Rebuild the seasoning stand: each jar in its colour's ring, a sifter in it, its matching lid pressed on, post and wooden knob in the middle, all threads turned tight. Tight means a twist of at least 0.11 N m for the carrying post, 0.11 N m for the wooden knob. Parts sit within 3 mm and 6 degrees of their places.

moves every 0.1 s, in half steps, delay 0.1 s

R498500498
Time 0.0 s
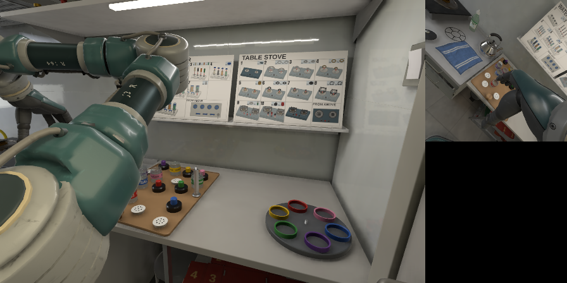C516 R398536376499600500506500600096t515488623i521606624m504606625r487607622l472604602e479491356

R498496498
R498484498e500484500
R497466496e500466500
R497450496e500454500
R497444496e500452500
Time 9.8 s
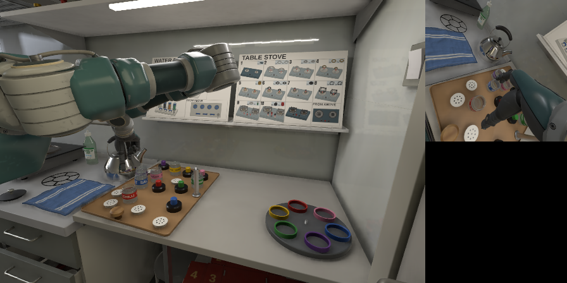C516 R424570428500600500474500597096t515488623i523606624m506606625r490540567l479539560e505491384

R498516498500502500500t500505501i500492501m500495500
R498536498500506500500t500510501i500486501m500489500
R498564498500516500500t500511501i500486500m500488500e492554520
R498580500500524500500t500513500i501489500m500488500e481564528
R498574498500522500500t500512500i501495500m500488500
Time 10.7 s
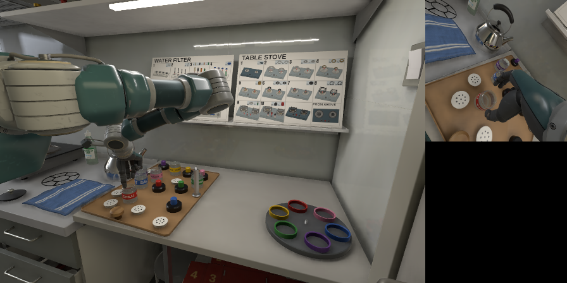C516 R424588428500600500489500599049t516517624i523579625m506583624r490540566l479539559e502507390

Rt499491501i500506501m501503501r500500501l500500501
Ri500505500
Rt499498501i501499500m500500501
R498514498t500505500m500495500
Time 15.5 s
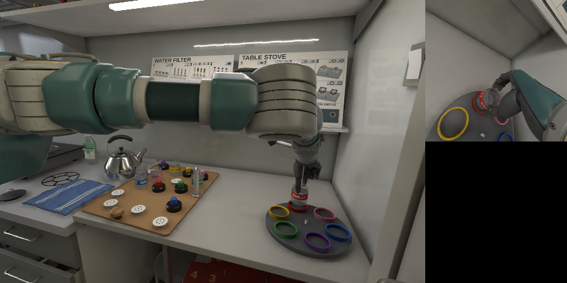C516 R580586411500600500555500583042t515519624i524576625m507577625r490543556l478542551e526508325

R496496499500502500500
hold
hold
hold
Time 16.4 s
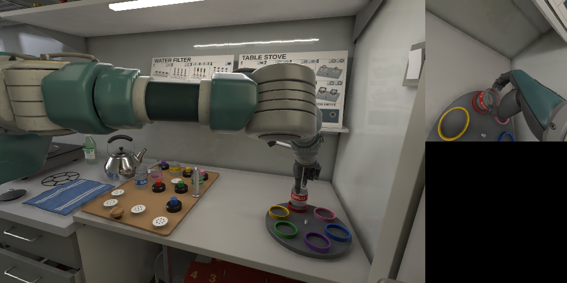C516 R580585411500600500556500583042t515519624i524576625m507577625r490543556l478542551e526508325

R494496499500498500500
R496496499
R496500499
R495512497
R493522497
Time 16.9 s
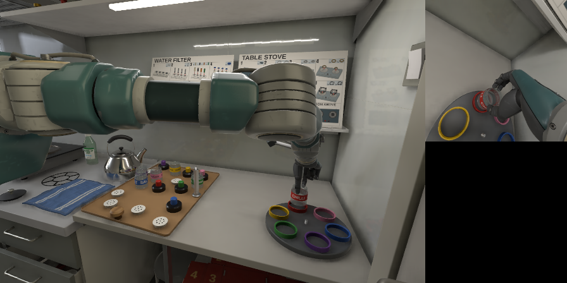C516 R580586411500600500555500583042t515519624i524576625m507577625r490543556l478542551e526508325

R495526497
R496520499
R496510499
hold
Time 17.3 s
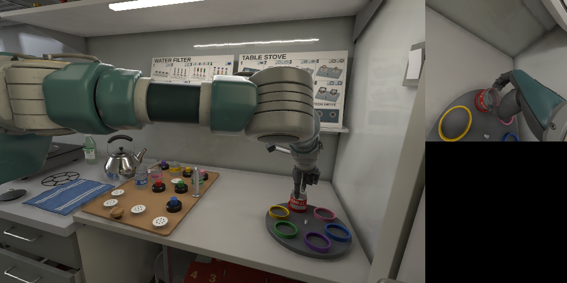C516 R580591411500600500555500583042t515519624i524576625m507577625r490543556l478542551e526509326

hold
Rt500511498i500494499m499494499
R496496499t500503500i500499500m500499500
R496494499t500499500i500501500m500501500
R496490499t500499500i500502500m500501500
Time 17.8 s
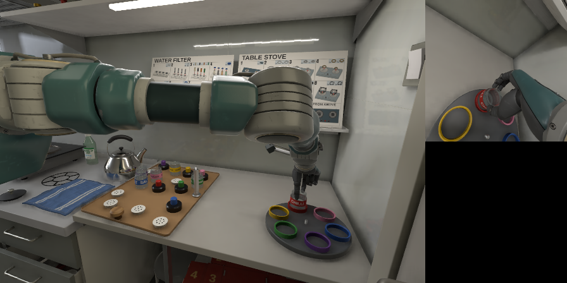C516 R579591411500600500555500583044t515518625i524576625m506578625r490543556l478542551e526509327

R490476502t500499500i500502500m500502500
R480462510t500498500i500503500m500502500
R453456530t500492500i500506500m500506500r500499502l500499501
R427462552i500506500r500498505l501497503
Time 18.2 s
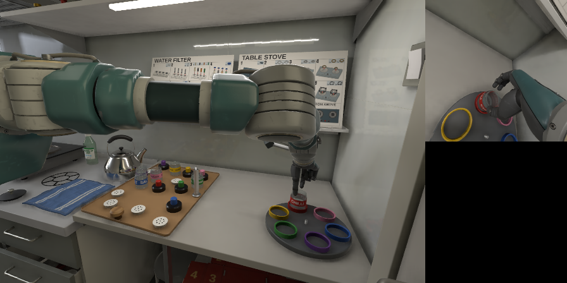C516 R576585414500600500556500583052t514515625i524581625m506581625r490543556l478541551e526508325

R410476566m500503500r500499504l501498505
R405488571r500498506
R405496571l500500502e500492549
R403500572r500499504l500500502e500492557
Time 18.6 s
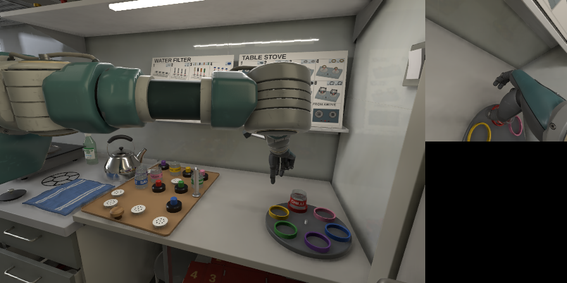C516 R558582428500600500555500583060t514509625i524584625m506584625r490540563l479539556e526506331

R404502569e496496560
R404502569r500500502l500500502e492498567
R404500569
R402500570l501500502
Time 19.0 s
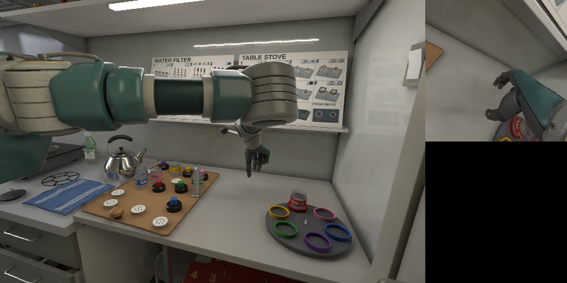C516 R542582441500600500556500583060t514509625i524584625m506584625r490540566l478539558e526505340

R402502568
R401502564e477504576
R399502562e475500577
R398500560e471500578
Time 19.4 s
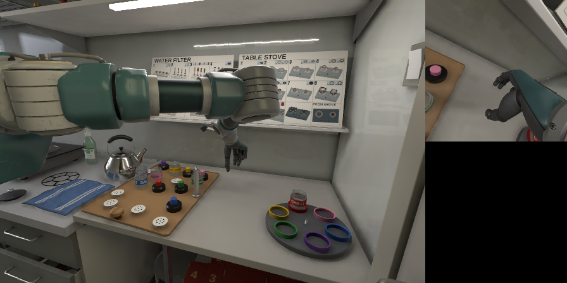C516 R521583457500600500555500583060t514509625i524584625m506584625r490540566l479539559e521505359

R395500557e467504576
R395500553e465504575
R392502551e459506576
R394502551
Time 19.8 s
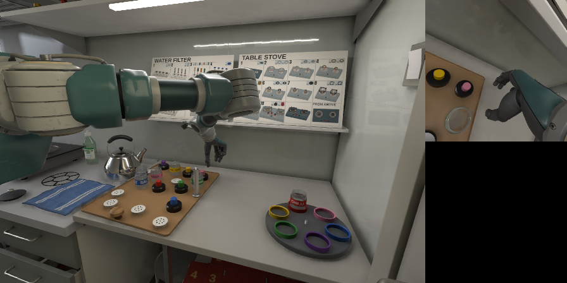C516 R500583469500600500556500583060t514509625i524584625m506584625r490540566l479539559e514506374

R392502551
R394500549
R392500549e436508573
R394504549e431508570
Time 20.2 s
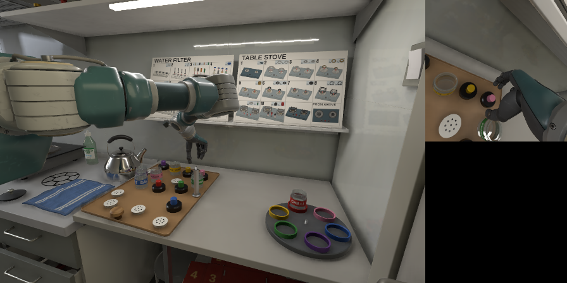C516 R479584479500600500556500583060t514509625i524584625m506584625r490540566l479539559e503508389

R394506551e423512569
R401512545e423518561
R423514535
R449522521
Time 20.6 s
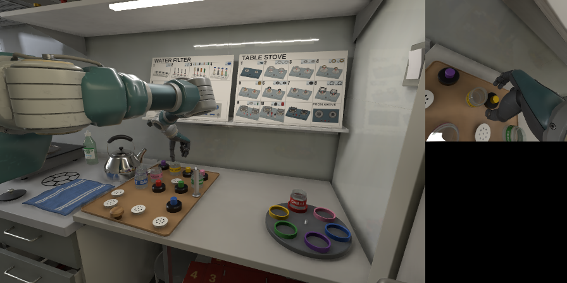C516 R461586488500600500555500583060t514509625i524584625m506584625r490540566l479539559e492510399

R477514509
hold
hold
hold
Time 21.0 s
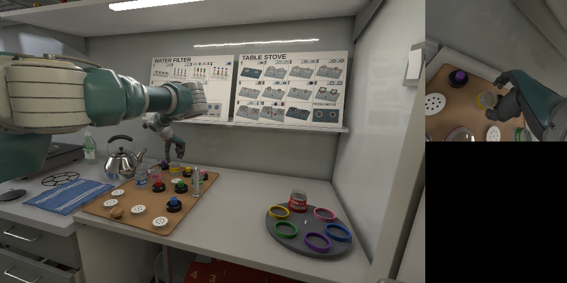C516 R457588490500600500556500583060t514509625i524584625m506584625r490540566l479539559e486512402

hold
hold
hold
R500500498
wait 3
R500516498t501502500i500497500m500497500
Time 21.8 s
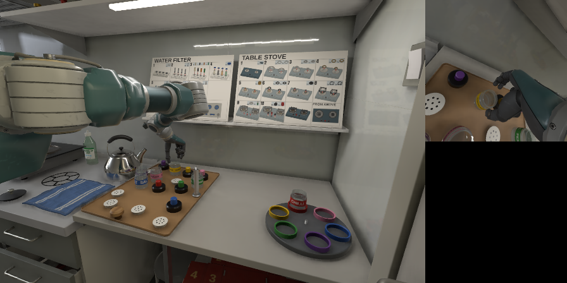C516 R458588490500600500555500583060t514509625i524584625m506584625r490540566l479539559e486512402

R500532500t501505500i500495500m500495500
R498536498i500495500m500495500
R498520500t500504500i500495500m500495500
R498510498t500504500i500495500m500495500
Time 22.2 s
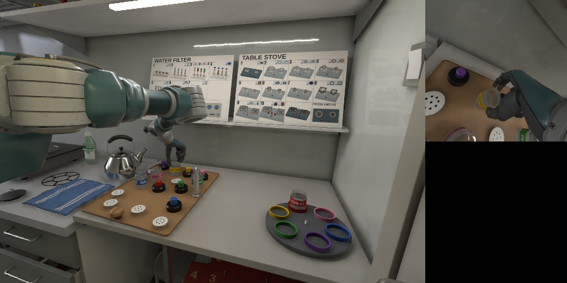C516 R458594491500600500555500583051t515513625i524580625m506579625r490540566l479539559e485515403

Rt500504500i500495500m500495500
Rt500504500i500495500m500495500
Rt499500500i500499500m500499500
Rt500507499i499497499m500497499r500500499l500500499
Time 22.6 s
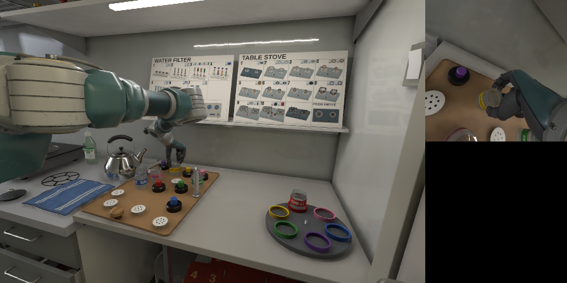C516 R458595491500600500555500583045t515515625i524575626m506575626r490540566l479539559e485516403

R498496498t501515498i499495499m500495498r500500497l500500498
R498488498t502519497i499492499m500492498l501500497
R499474496t501517497m500492498r500500497
R506446491500504500500t501518496i499490498m500490497r500500497l501500497e512466498
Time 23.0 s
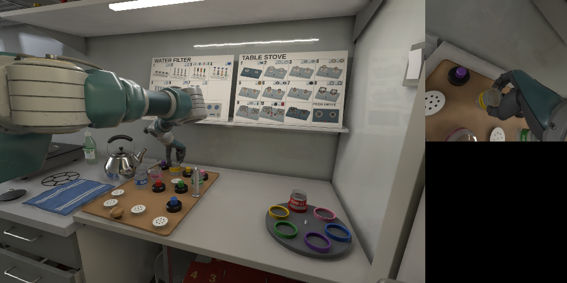C516 R458593491500600500555500583042t515518624i524574626m506575625r490540563l479539557e486515402

R515420483500508500500r500500497
R534408466500514500500r500500497l500500498
R552420448500518500500t501518497r500500497l500500498
R573448431498522500500e565466448
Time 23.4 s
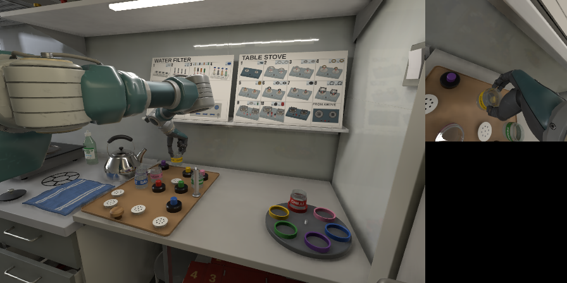C516 R464577484500600501562500578042t515517624i524574625m506574625r491540559l479539554e494506397

R582474423498522500500e565476441
R585494419498522498500m500491498r499501498l500501499e564486435
R585502417500522498500e561496432
R585508417500522500500e558504428
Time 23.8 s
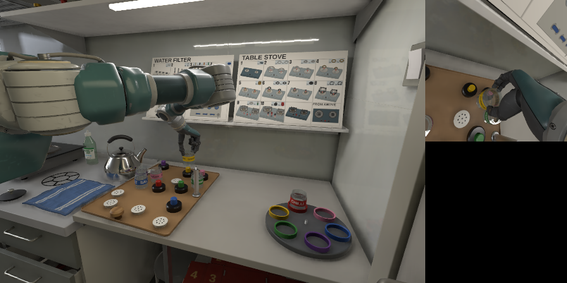C516 R482574469500600500574500568042t515517624i524574625m506574625r490540557l479540552e507502384

R587508418500524500500r500501499l500501499e554502425
R587508420498524500500e547498425
R587510418498522498500
R587502420500522500500r500502499l500501500
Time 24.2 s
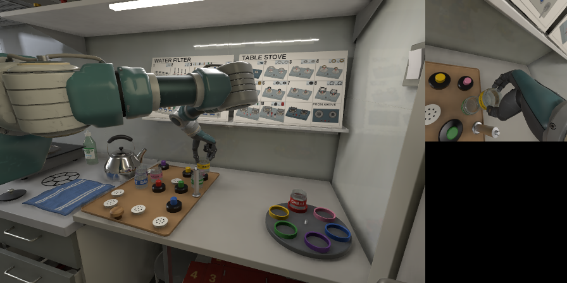C516 R497576454499600500583500556042t515517624i524574625m506574625r490541557l478541551e515502372

R587506420500522500500
R588506422500522500500e529504422
R590508424498522498500e524500421
R591506426498522498500e520502422
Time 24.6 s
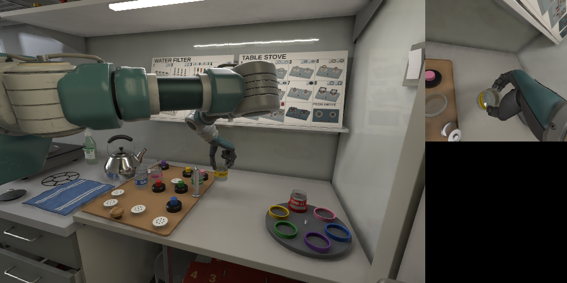C516 R515577438500600501590500543042t515517624i524574625m506574625r490543556l478542551e522503355

R591508426500524500500e516508421
R591504426500524500500e513506424
R593508425500522498500e507508429
R593506425500522498500e506508431
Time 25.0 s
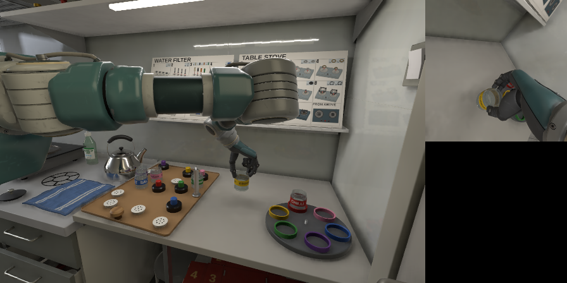C516 R537579421500600500596500526042t515517624i524574625m506574625r490543556l478542551e526504336

R591508426500522498500e503508436
R589510426500520500500
R584516431500516500500
R564520446500510500500
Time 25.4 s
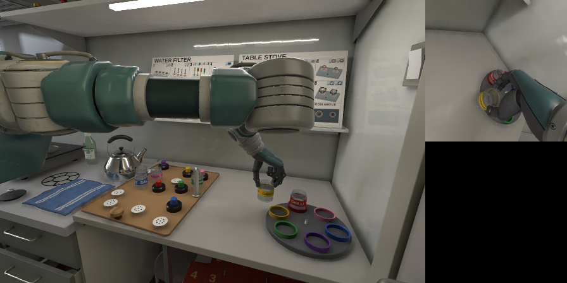C516 R555582406500600500599500513042t515517624i524574625m506574625r490543556l478542551e526506324

R542520465
R517512484
R503504495500500498500
hold
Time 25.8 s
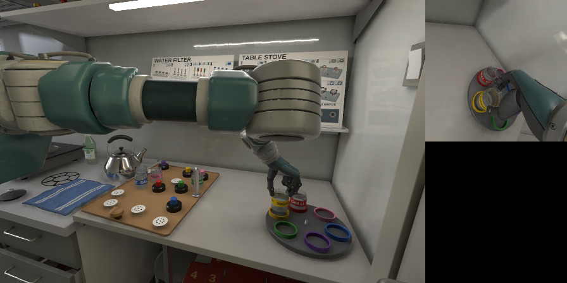C516 R561585402500600500599500511042t515517624i524574625m506574625r490543556l478542551e526507321

Rt502519497
hold
R498500498
R499506496
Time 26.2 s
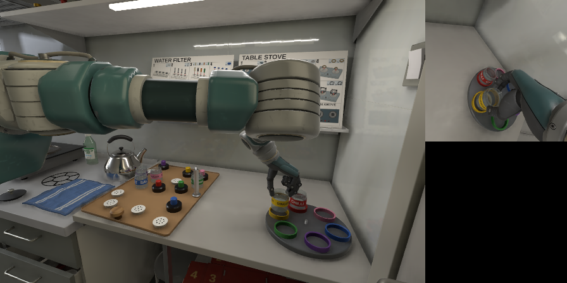C516 R561585402500600500599500511042t515517625i524574625m506574625r490543556l478542551e526507321

R499514496
R498518498
R496520499
R496520499
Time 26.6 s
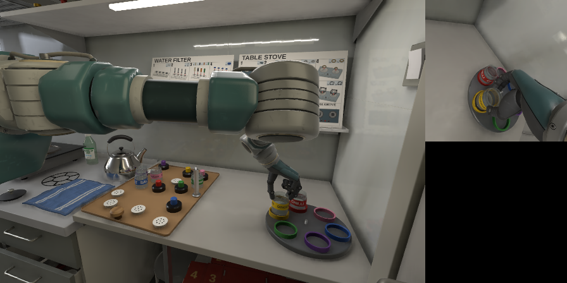C516 R561589402500600500599500511042t515517625i524574625m506574625r490543556l478542551e526508322

R498514498
R498506498
hold
hold
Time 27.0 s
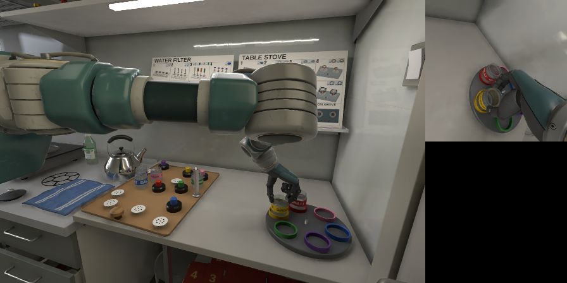C516 R561591402500600500599500511042t516517625i524574625m506574625r490543556l478542551e526508323

Rt501509499i499496500m500495499
R498496498t500499500i500499500m500499500
Ri500501500m500501500
R496492499t500499500i500502500m500502500
R494476501t500499500i500502500m500503500
R489458506t500498500i500503500m500503500
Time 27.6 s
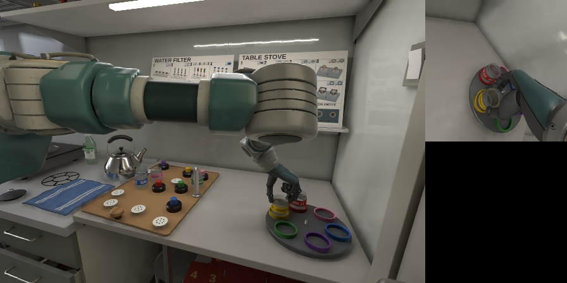C516 R561590402500600500599500511046t516515625i524576626m506576626r490543556l478542551e526508322

R473444526500496500500t500493500i500508500m500508500r500499504l501498502
R453440551500492500500t500494500l500499503
R436456573500488500500t500497500r500497504l501498506
R426476583500488500500r500499505
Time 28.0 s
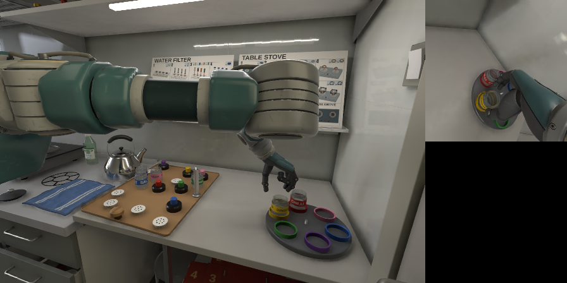C516 R555580409500600500599500515060t516509625i524583626m506584626r490542559l478540554e526506326

R420496586500486500500r500499505l500500503
R420504586500486500500r500501503l500500502
R420508584500488500500r500500502l500500502
R417510583500488500500r500500502
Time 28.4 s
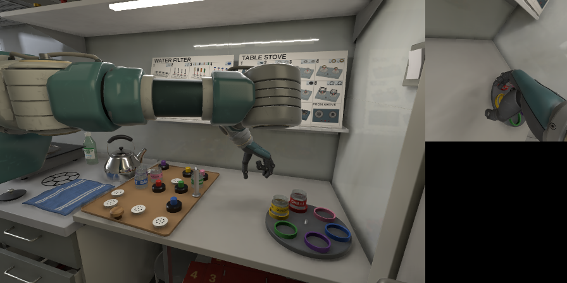C516 R542579424500600500597500523060t516509625i524584626m506584626r490540564l478540558e526506339

R414510577500486500500
R409510572500486500500
R403508565502488500500
R397508556502488500500
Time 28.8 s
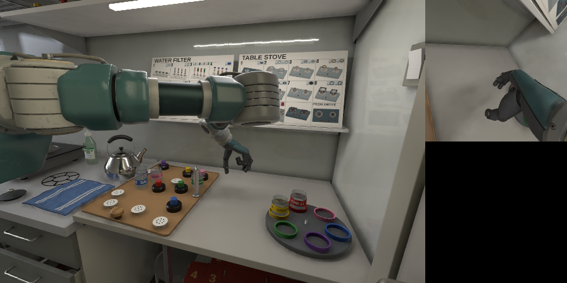C516 R525581441500600499595500531060t516509625i524584626m506584626r490540566l478539559e522508355

R391508547500486500500e466472581
R388510542500486500500e462468580
R391510537502488500500e460484572
R396520530500490500500
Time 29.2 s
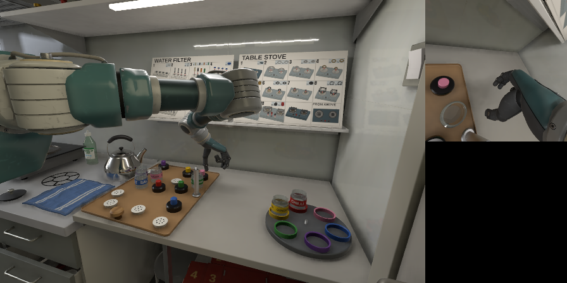C516 R502584453500600500591500541060t516509625i524584626m506584626r490540566l478539559e514506375

R421522523
R448524513
R477516505t499500500
hold
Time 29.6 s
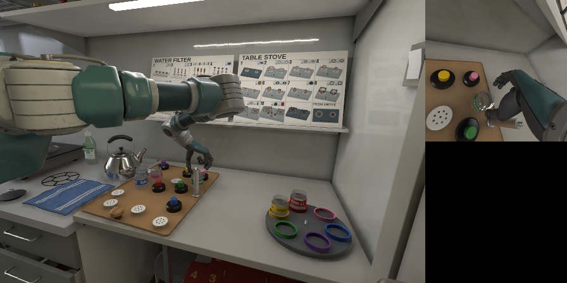C516 R488588457500600500590500544060t516509625i524584626m506584626r490540566l478539559e509509382

R498498498
hold
hold
R496516499t500504500i499495500m500495500
